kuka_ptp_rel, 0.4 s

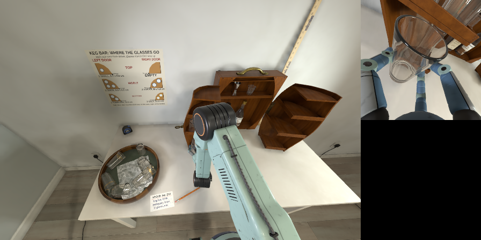R joints -17 54 132 26 -81 95, 511 52 98, 92 -16 -35, -18 -98 -3, 41, tips 0 -65 146, 7 6 147, -10 6 148. Torso joints 306. Base. Head -3 43. Camera 53 206 784, 73 -4 -68, -5 -100 0

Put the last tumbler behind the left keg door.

PTP_REL {A1 1.08, A2 -1.29, A3 -2.01, A4 -0.31, A5 4.52, A6 -2.97}
GRIP(26.6)
